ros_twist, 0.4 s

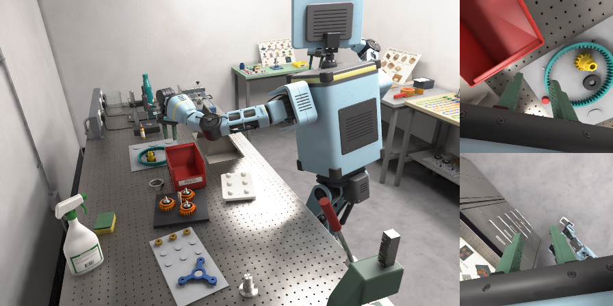R 367 -250 366, 19 -1 -98, -69 -72 -12, 41. L 462 628 156, -4 5 -100, 86 52 -1, 42. Base. Camera -991 1171 833, 76 -46 -46, -54 -84 -5

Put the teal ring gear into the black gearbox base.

right_twist: {linear: {x: 0.000, y: 0.000, z: 0.000}, angular: {x: 0.00, y: 0.00, z: 0.00}}
right_gripper: {position: 0.041}
left_twist: {linear: {x: 0.106, y: -0.031, z: -0.175}, angular: {x: -0.13, y: -0.08, z: 0.47}}
left_gripper: {position: 0.042}
cmd_vel: {linear: {x: 0.000, y: 0.000}, angular: {z: 0.000}}
